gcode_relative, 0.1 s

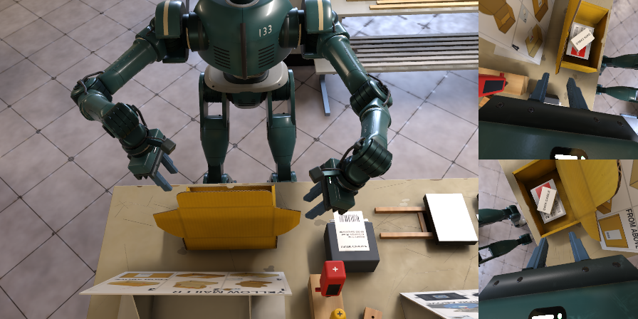R 535 -185 235, 6 34 -94, 98 -18 0, 42. L 613 150 222, 0 -50 -87, -100 0 0, 36. Base. Camera 1124 22 1090, -60 -3 -80, 0 100 -4

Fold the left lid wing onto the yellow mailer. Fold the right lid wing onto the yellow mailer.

T1 G91 G1 X15.6 Y-11.7 Z4.7 A-0.2 B0.2 C1.9 S39.2
